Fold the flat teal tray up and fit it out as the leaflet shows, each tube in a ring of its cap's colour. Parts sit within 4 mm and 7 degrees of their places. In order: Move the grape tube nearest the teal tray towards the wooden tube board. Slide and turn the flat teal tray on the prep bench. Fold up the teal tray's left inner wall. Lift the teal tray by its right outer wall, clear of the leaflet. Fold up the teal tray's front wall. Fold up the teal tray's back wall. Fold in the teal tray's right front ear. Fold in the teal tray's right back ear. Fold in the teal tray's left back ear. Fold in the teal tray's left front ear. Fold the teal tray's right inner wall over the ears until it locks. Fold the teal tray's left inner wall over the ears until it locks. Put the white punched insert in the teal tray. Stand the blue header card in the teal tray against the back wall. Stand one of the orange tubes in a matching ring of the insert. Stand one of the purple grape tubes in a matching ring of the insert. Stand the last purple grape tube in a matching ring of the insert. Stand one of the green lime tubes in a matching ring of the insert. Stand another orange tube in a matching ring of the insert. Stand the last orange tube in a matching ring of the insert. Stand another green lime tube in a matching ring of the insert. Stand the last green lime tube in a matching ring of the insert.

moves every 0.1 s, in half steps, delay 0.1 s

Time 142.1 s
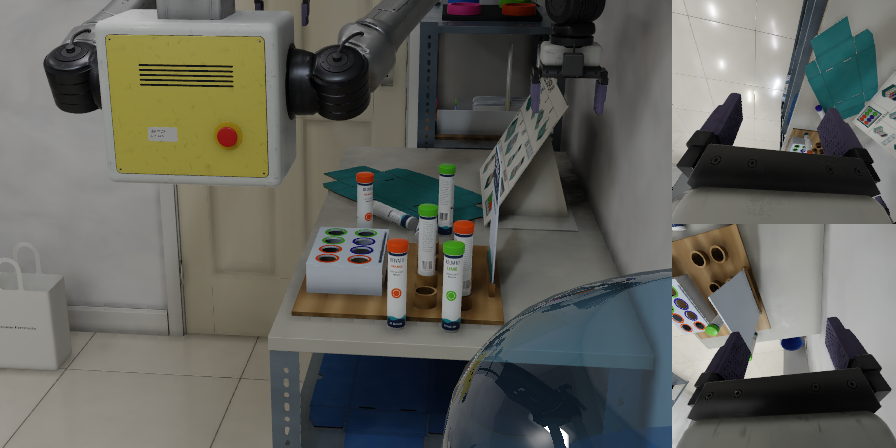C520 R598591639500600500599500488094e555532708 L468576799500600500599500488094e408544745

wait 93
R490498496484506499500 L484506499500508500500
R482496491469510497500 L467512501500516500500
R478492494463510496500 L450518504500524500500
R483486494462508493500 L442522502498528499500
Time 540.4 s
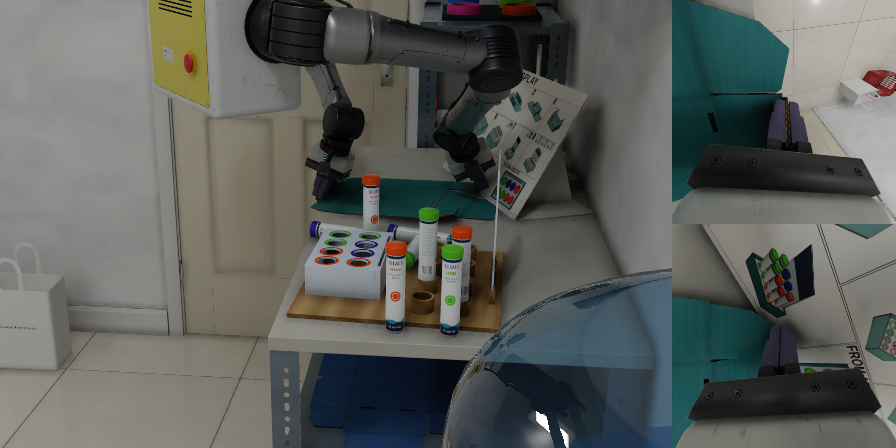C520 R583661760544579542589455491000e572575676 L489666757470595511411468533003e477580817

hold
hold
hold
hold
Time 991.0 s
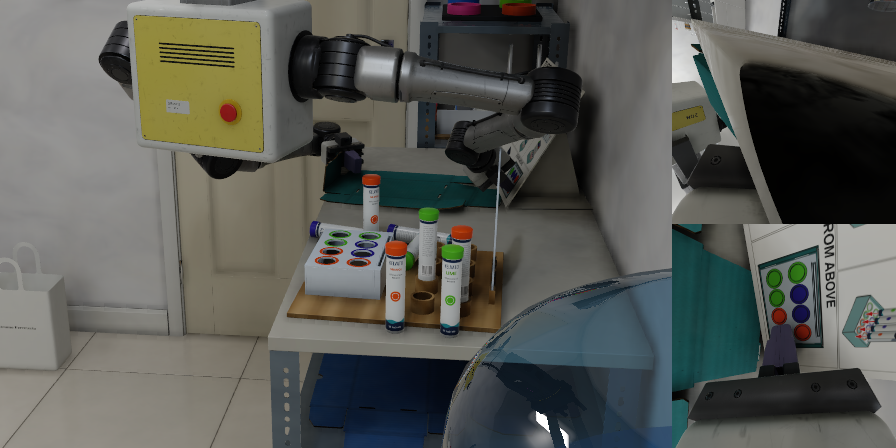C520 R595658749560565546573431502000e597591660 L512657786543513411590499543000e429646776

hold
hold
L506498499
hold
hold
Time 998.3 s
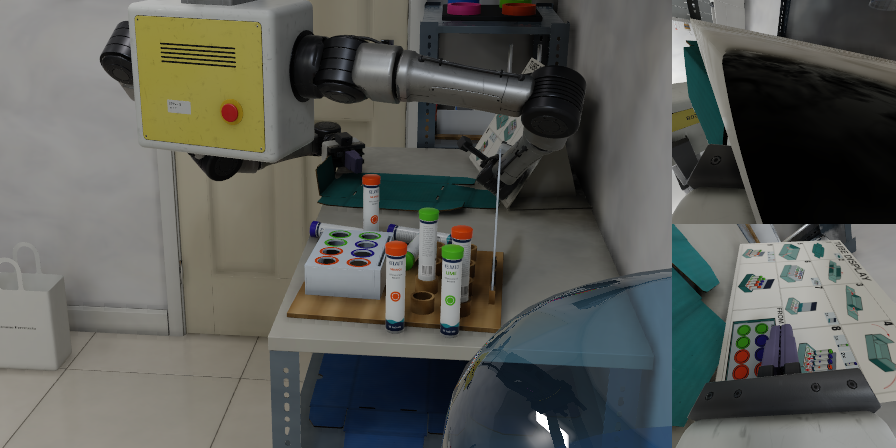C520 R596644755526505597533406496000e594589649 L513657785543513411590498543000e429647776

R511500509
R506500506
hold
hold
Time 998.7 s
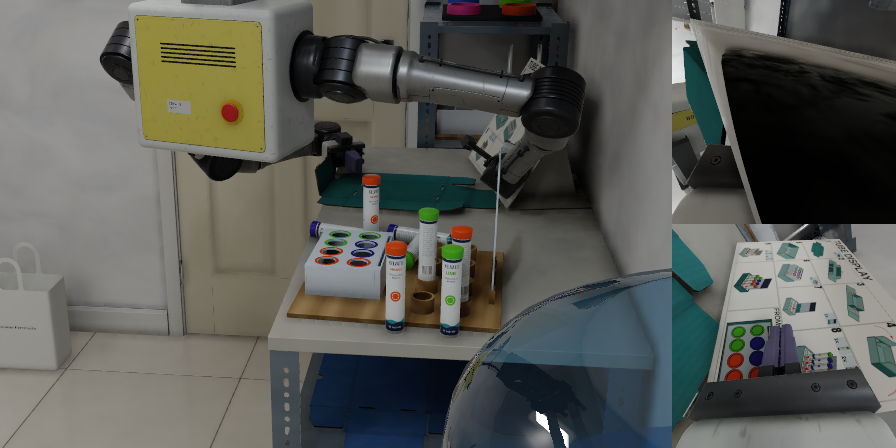C520 R598644757526505596533406496000e595590650 L513657785543513411590498543000e429647776

hold
hold
hold
hold
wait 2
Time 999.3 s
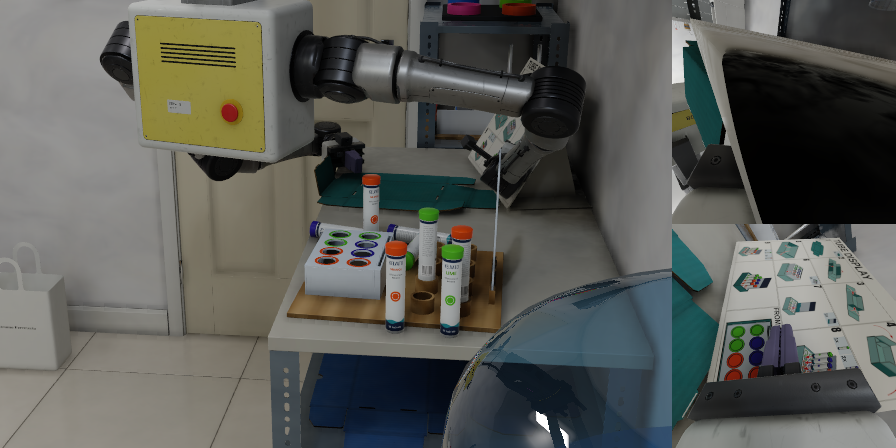C520 R598644757526505596533406496000e595590650 L513657785543513411590498543000e429647776

hold
hold
hold
hold
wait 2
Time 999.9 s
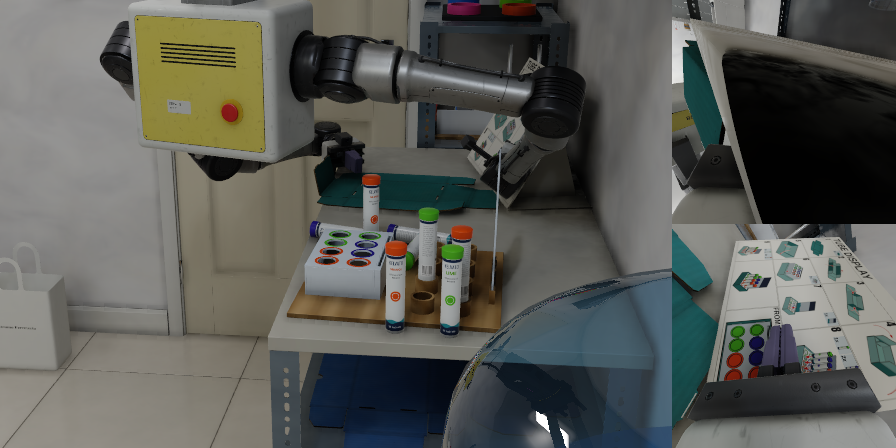C520 R598644757526505596533406496000e595590650 L513657785543513411590498543000e429647776

hold
hold
hold
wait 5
R498500499
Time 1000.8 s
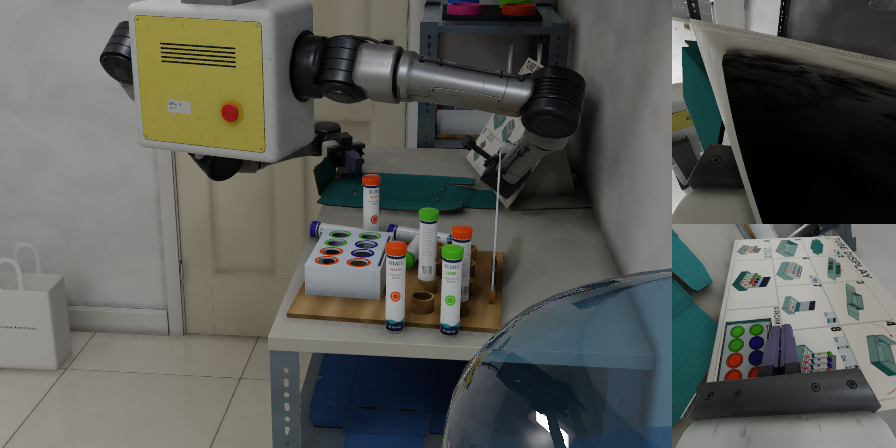C520 R598644757526505596533406496000e595590650 L513657785543513411590498543000e429647776

R486500492
R474502481
R467502477
R470500479
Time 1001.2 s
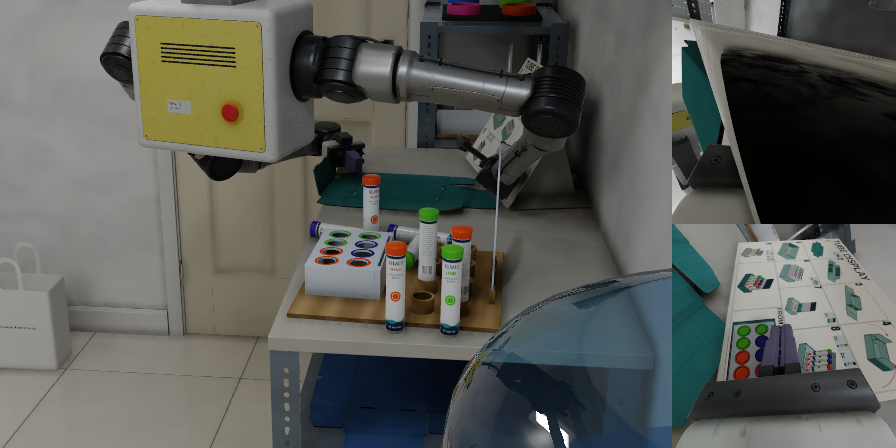C520 R593645753526506596533406496000e594589648 L513657785543513411590498543000e429647776

R481498488
hold
hold
hold
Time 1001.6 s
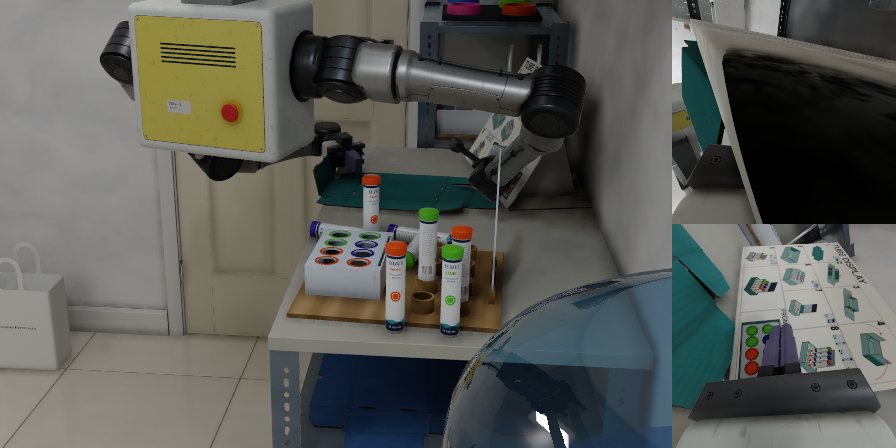C520 R591644752526505596533406496000e594589647 L513657785543513411590498543000e429647776

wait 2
R499504502499498502500
R498510503494496506500
R496516507489492510500
R495520509485490517500
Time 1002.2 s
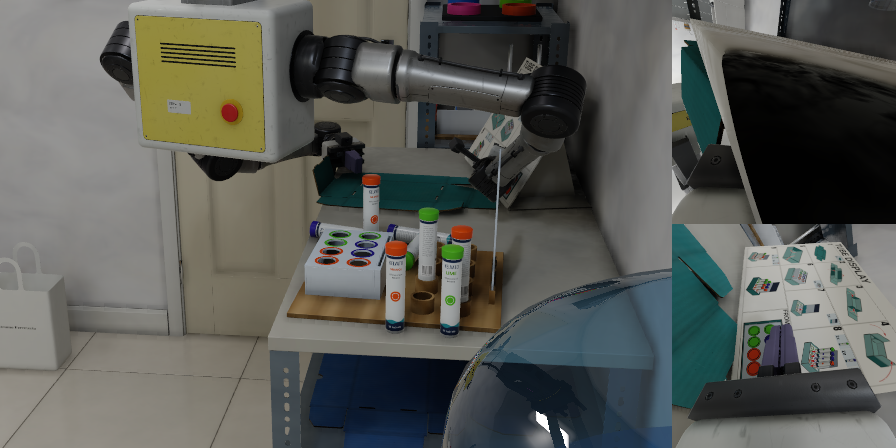C520 R590646752524509597536407500000e594589647 L513657785543513411590498543000e429647776

R492526509479488522500
R489532510476486527500
R487534506472486530500
R483534501467486534500
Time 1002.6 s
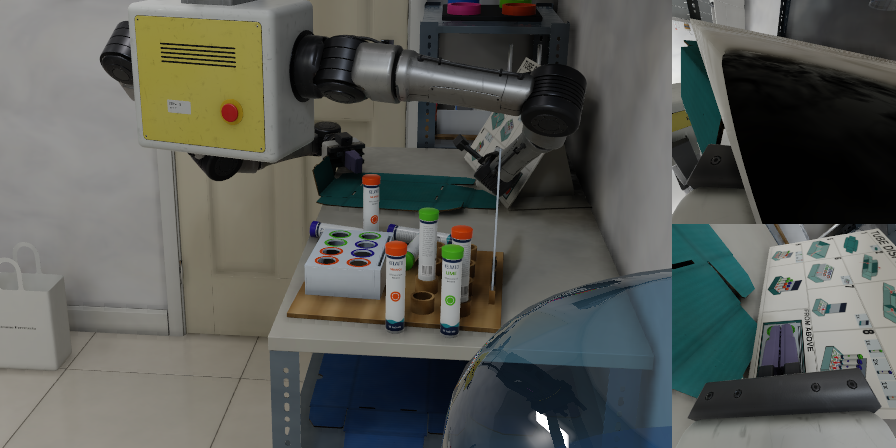C520 R588652755511527596551416518000e594588647 L513657785543513411590498543000e429647776

R480532495466484536500
R479530489465484537500
R479526485463488536500
R478518482465488534500
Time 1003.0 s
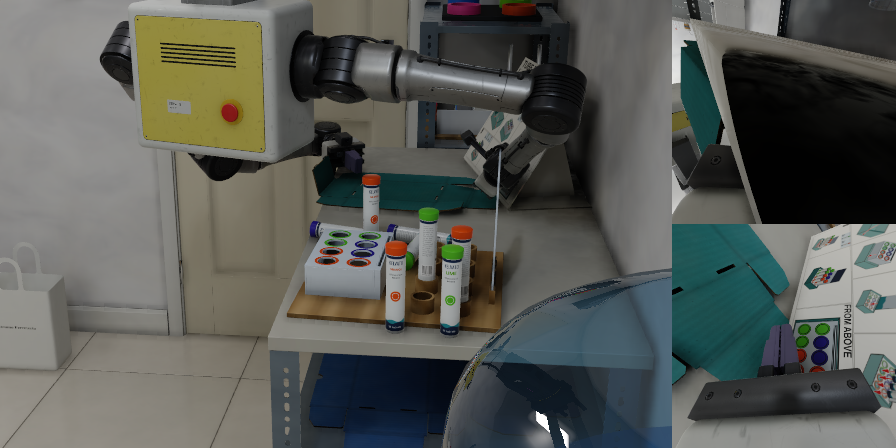C520 R584659753490551586568440543000e594587647 L513657785543513411590498543000e429647776

R478512479467488531500
R481508477469490528500
R485506479474494524500
R487502483480494518500
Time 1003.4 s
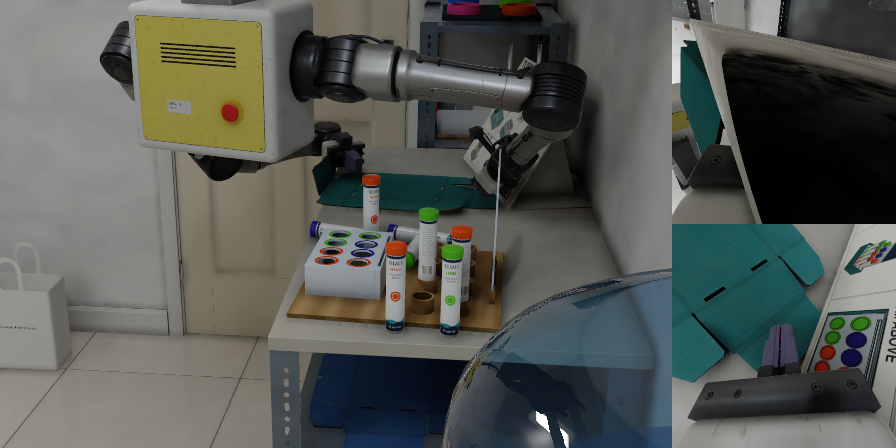C520 R580661748471565570574469559000e594587648 L513657785543513411590498543000e429647776

R490500486484494514500
R494498491490498508500
hold
R498500499499500502500
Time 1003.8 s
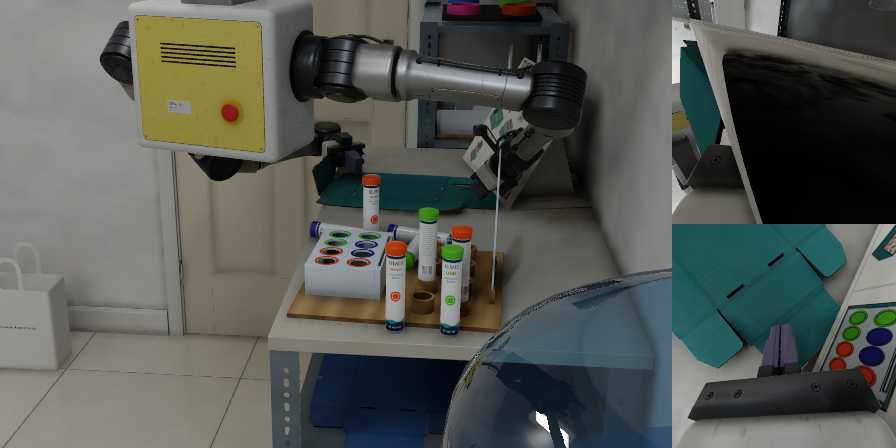C520 R578661746464569563575482563000e594586647 L513657785543513411590498543000e429647776

hold
hold
hold
hold
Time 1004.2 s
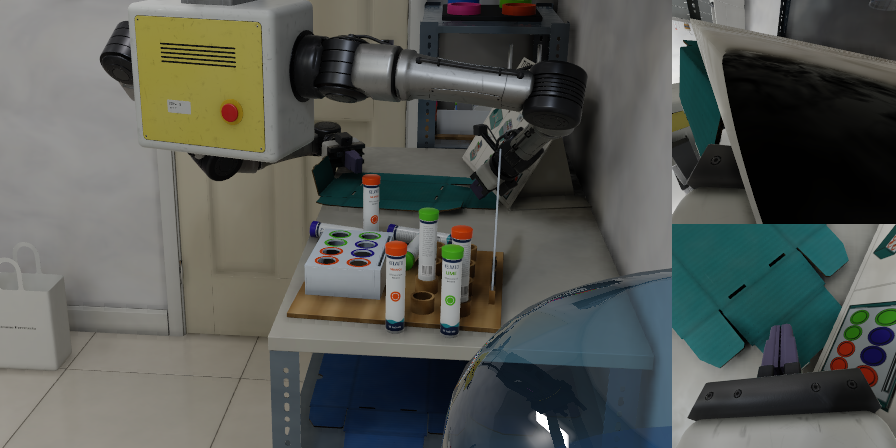C520 R578661746463569563575482564000e594586648 L513657785543513411590498543000e429647776

hold
hold
hold
hold
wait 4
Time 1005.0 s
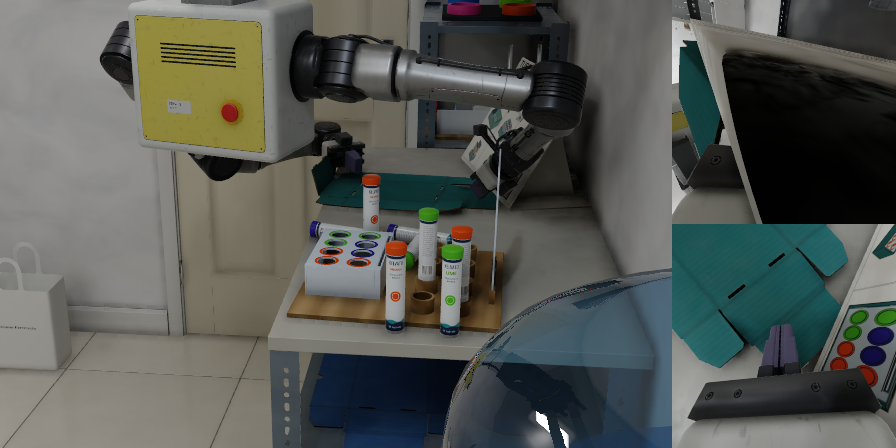C520 R578661746463569563575482564000e594586648 L513657785543513411590498543000e429647776

hold
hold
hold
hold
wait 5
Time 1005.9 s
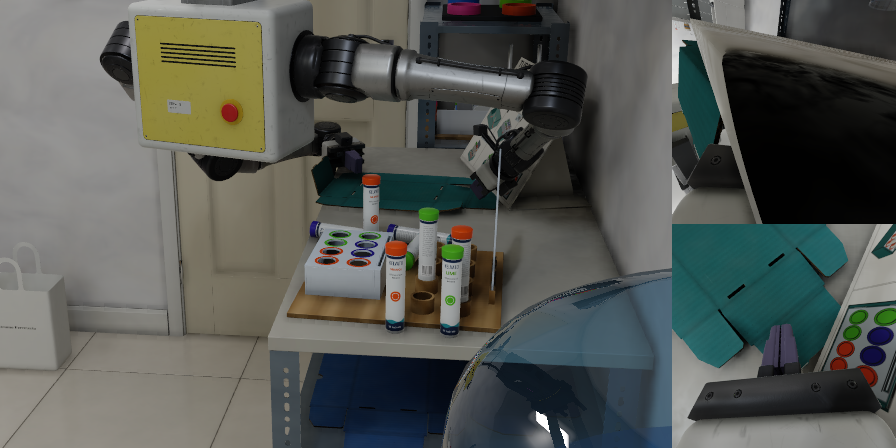C520 R578661746463569563575482564000e594586648 L513657785543513411590498543000e429647776

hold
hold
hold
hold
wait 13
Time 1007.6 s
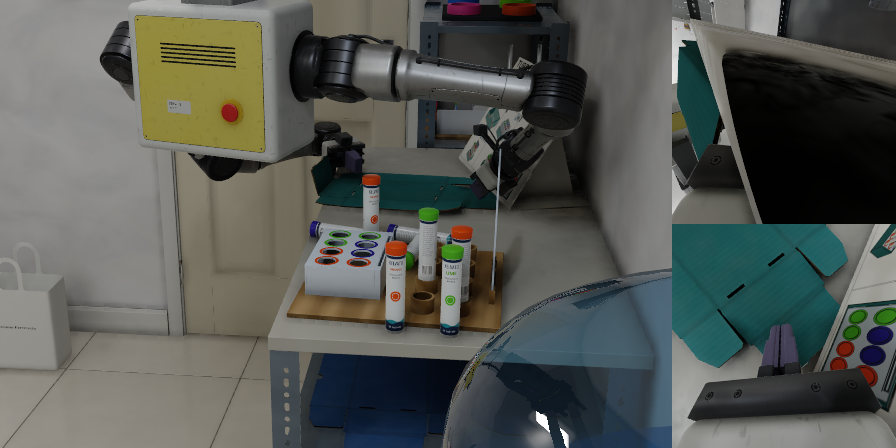C520 R578661746463569563575482564000e594586648 L513657785543513411590498543000e429647776

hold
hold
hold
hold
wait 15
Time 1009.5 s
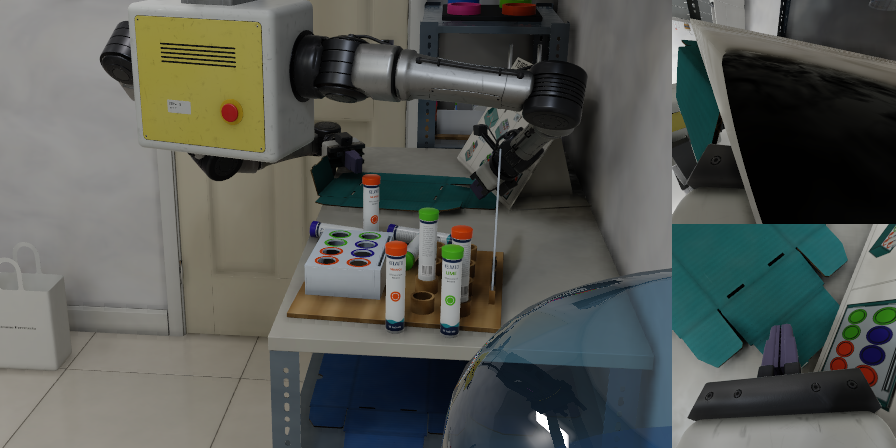C520 R578661746463569563575482564000e594586648 L513657785543513411590498543000e429647776

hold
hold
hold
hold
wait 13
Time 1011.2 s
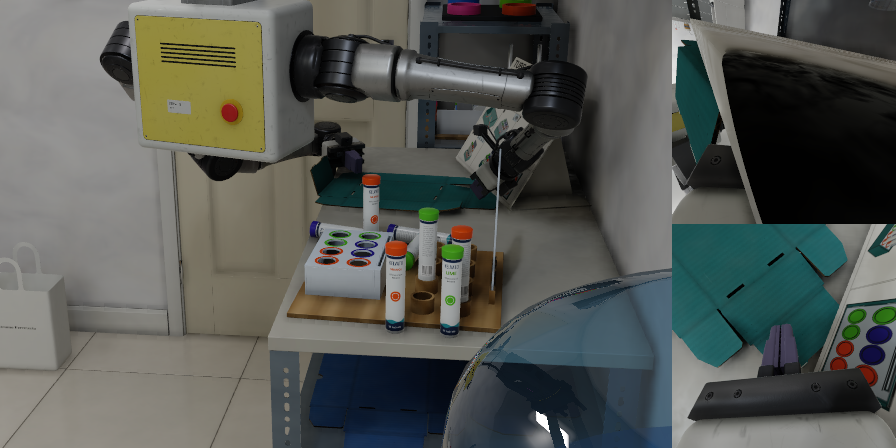C520 R578661746463569563575482564000e594586648 L513657785543513411590498543000e429647776

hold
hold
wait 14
L500502500
R500492500e500492500 Le501490503
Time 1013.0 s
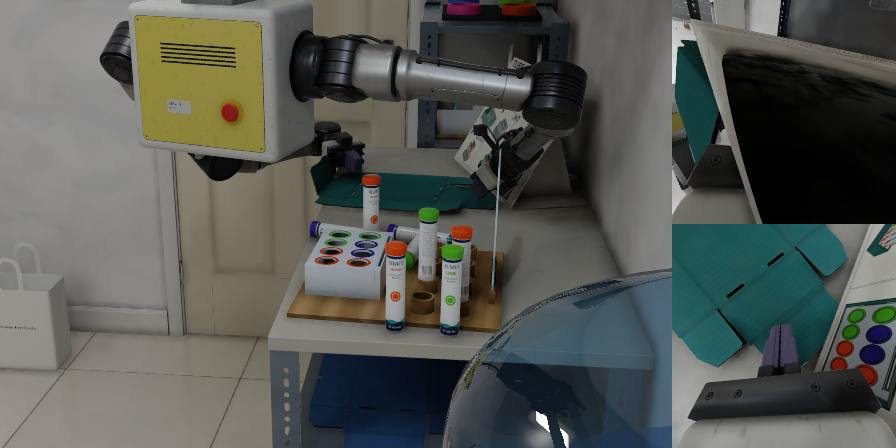C520 R578661746463569563575482564000e594586648 L513657785543513411590498543000e429647776

R500482500e500482500 Le502480501
R502474501e501472503 Le506472499
R502470501e501468503 Le508466498
R500466500e500466500 Le508462498
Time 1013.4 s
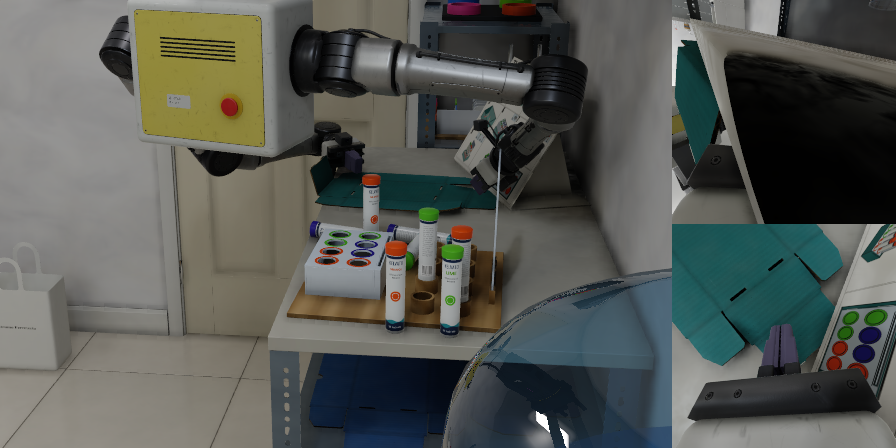C520 R578657746463569563575482564000e594581648 L513657785543513411590499543000e430641776

R498466499e500464500 Le510460499
R500466500e500464500 Le511462497
R500468500e500468500 Le510464499
R500474500e500476500 Le509470501
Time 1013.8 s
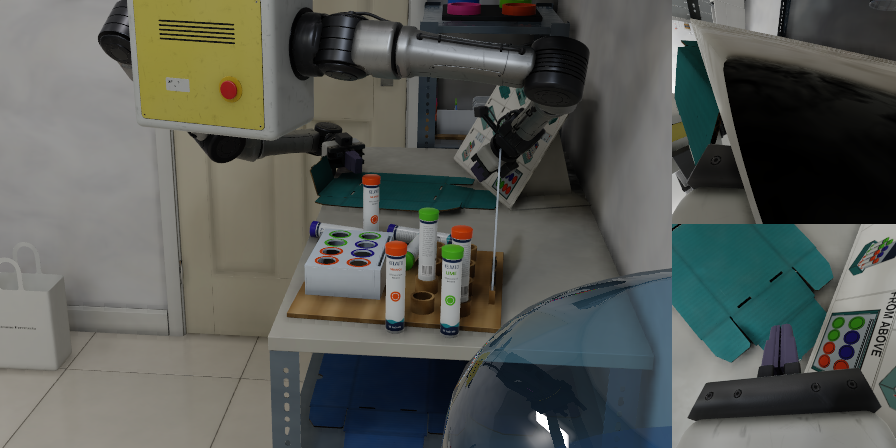C520 R578649746463569563575482564000e594573648 L513657785543513411590498543000e432633775

R500484500e500484500 L500498500
R500494500
hold
L500500500
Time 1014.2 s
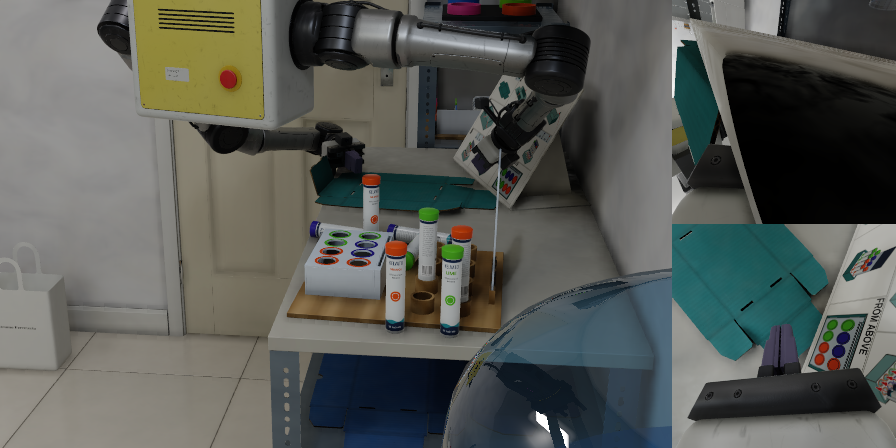C520 R578647746463569563575482564000e594571648 L513657785543513411590498543000e433630775

hold
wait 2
R491500488500500500513
R484500476500500500528
R480500468
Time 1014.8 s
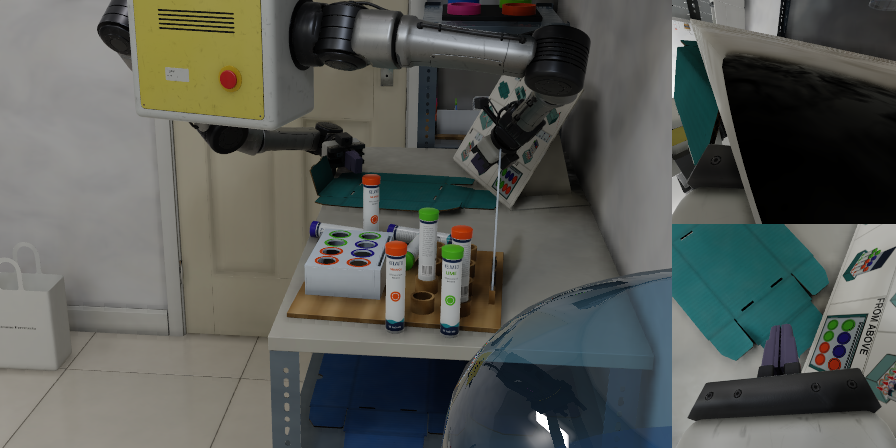C520 R577646744463569563575482564000e594571646 L513657785543513411590498543000e433630776

R481500470500500500540
R483500471
R484500473
R489498484
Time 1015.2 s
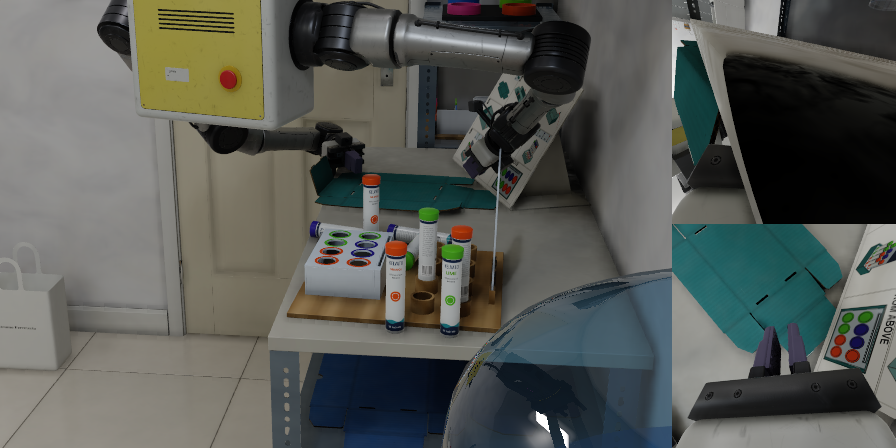C520 R573646738463569563575482564022e592568641 L513657785543513411590498543000e433630775

hold
hold
hold
hold
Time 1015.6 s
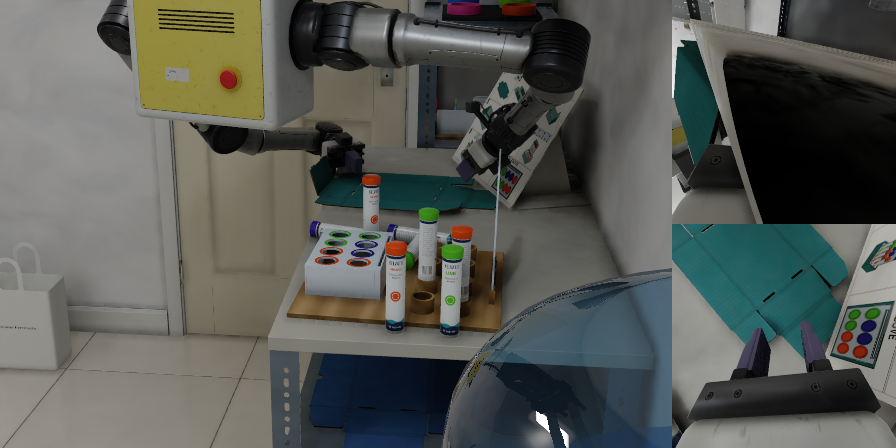C520 R572646737463569563575482564040e592568640 L513657785543513411590498543000e433630775

hold
R502502501501498498500
R506504501505496491500
R513510501511492479500
R523514500518488467500
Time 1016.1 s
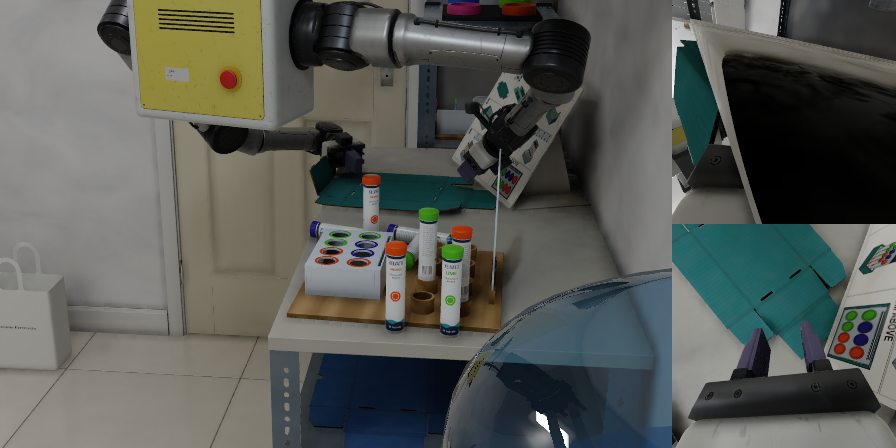C520 R573647737467569564571474565040e592568640 L513657785543513411590498543000e433630775

R532516501524484454500
R538516500529478442500
R539514501532474433500
R540510499536470423500
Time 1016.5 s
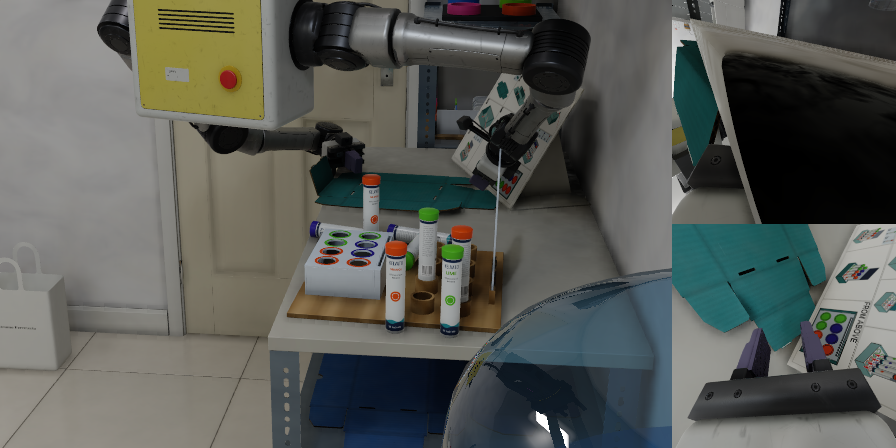C520 R581651737483565574541436565040e592569640 L513657785543513411590498543000e433630775

R535502496537466417500
R530496493537466414500
R522490490535466413500
R512484489534466415500
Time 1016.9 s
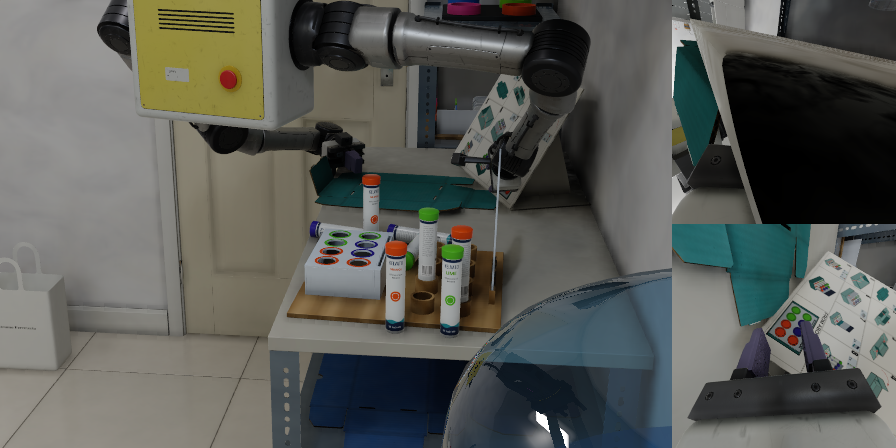C520 R587650736499548588476414546040e592569639 L513657785543513411590498543000e433630775

R503480488533468420500
R495478485532472426500
R491480485528476435500
R489482484525480448500
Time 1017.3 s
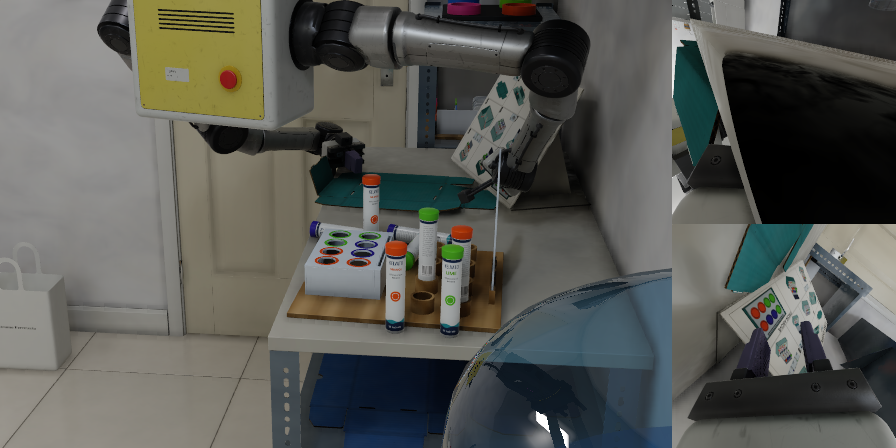C520 R587646733500526597425436517040e591569638 L513657785543513411590498543000e433630775

R490484486521486459500
R492488490515490472500
R494494494507494485500
hold
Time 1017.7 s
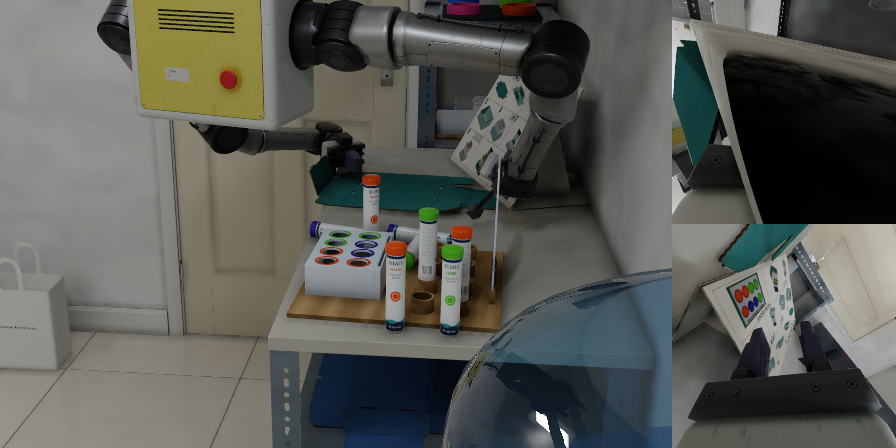C520 R585643730496516599412453504040e591569638 L513657785543513411590498543000e433630775

hold
hold
hold
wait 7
R502502501
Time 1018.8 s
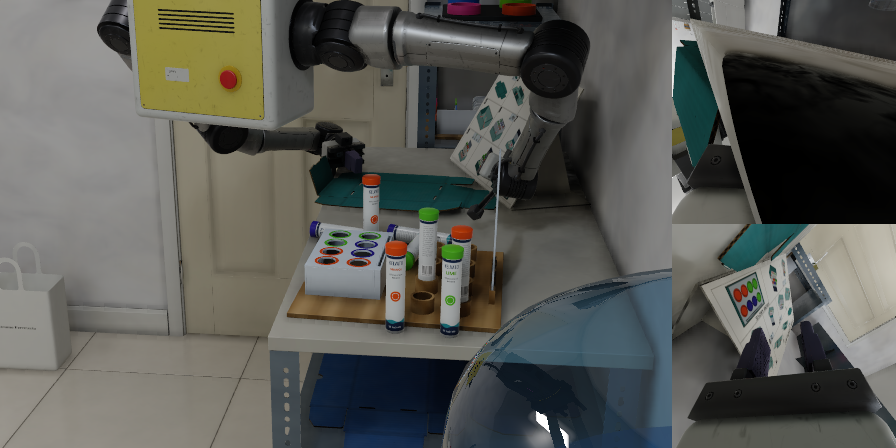C520 R585643730496516599412453504040e591569638 L513657785543513411590498543000e433630775

R515510502
R528518503501500498503
R537522504
R542526505500498500504
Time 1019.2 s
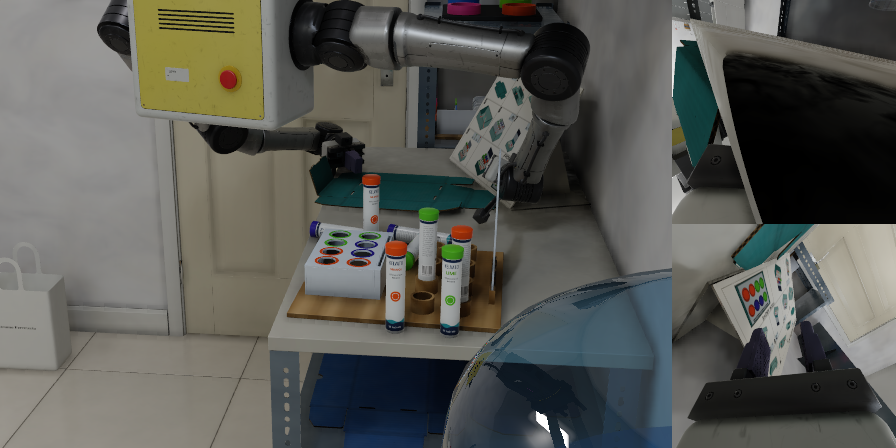C520 R590646731496515599411454504040e592571640 L513657785543513411590498543000e433630775

R545528504
R542526505
R534522509
R527516517
